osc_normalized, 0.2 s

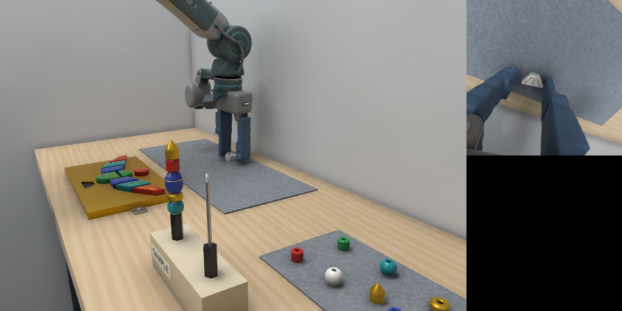R 720 -105 19, 1 8 -100, 8 99 8, 47. Base. Camera 84 -739 269, 69 67 -28, 69 -73 -2

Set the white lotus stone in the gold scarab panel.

[0.001, 0.003, -0.003, 0.001, 0.002, -0.014, 0.27, 0.000, 0.000, 0.000]
